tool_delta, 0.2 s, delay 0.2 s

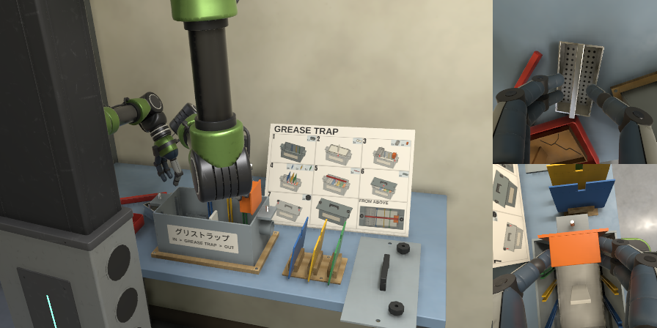R -40 633 1221, 45 88 -19, -35 -3 -94, 49, tips 0 -33 144, 12 33 146, -12 34 146. L -278 716 1473, 1 99 14, 67 10 -74, 27, tips 0 23 146, 12 -22 146, -12 -21 146. Base. Camera 831, -3 42 91, 100 6 0

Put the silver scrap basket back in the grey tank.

R500501500500500500485t500534488i500470490m500469490 L499500512501498501500t500500500i500501500m500501500 B500500500
